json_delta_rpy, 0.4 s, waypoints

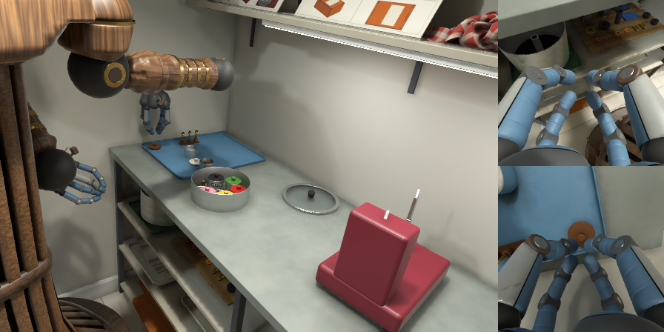R 689 81 910, 0 -1 -100, -6 100 -1, 19, tips 0 -19 179, 19 0 179, 0 19 179, -20 0 179. L 350 66 763, 57 -66 -49, -32 -73 60, 29, tips 0 25 178, 24 0 178, 0 -24 178, -24 0 178. Base. Camera -540 -890 1495, 84 35 -42, 43 -89 12

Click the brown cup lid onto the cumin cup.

{"right": {"position": {"x": -0.8, "y": 0.0, "z": -57.7}, "rotation": {"roll": 0.6, "pitch": -0.4, "yaw": 0.0}, "grip": 0.11, "thumb": {"thumb_x": 0.0, "thumb_y": -1.6, "thumb_z": 0.0}, "index": {"index_x": 1.8, "index_y": 0.0, "index_z": 0.1}, "middle": {"middle_x": 0.0, "middle_y": 1.7, "middle_z": 0.0}, "ring": {"ring_x": -0.9, "ring_y": 0.0, "ring_z": 0.0}}, "left": {"position": {"x": 0.2, "y": 0.0, "z": -0.1}, "index": {"index_x": 0.3, "index_y": 0.0, "index_z": 0.2}, "middle": {"middle_x": 0.0, "middle_y": -0.3, "middle_z": 0.2}, "ring": {"ring_x": -0.3, "ring_y": 0.0, "ring_z": 0.1}}, "base": {"forward": 0.2, "left": 0.0, "turn_left": 0.0}}
